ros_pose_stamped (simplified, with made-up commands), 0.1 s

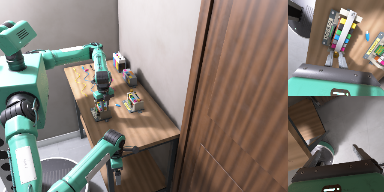R 440 -405 32, 0 0 -100, 0 -100 0, 110. L 449 24 85, 0 0 -100, 94 34 0, 18. Base. Camera 353 -1123 961, 23 79 -57, 97 -26 3
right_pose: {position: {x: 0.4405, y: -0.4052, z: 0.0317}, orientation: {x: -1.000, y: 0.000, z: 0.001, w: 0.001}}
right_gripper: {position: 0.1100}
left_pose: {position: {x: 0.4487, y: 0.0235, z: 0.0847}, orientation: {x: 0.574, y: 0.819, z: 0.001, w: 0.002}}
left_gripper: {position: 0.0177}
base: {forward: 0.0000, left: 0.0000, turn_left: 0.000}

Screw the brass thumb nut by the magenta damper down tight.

right_pose: {position: {x: 0.4404, y: -0.4054, z: 0.0315}, orientation: {x: -1.000, y: 0.000, z: 0.001, w: 0.000}}
left_pose: {position: {x: 0.4483, y: 0.0226, z: 0.0859}, orientation: {x: 0.463, y: 0.887, z: 0.001, w: 0.001}}
left_gripper: {position: 0.0277}
base: {forward: 0.0000, left: -0.0002, turn_left: 0.000}
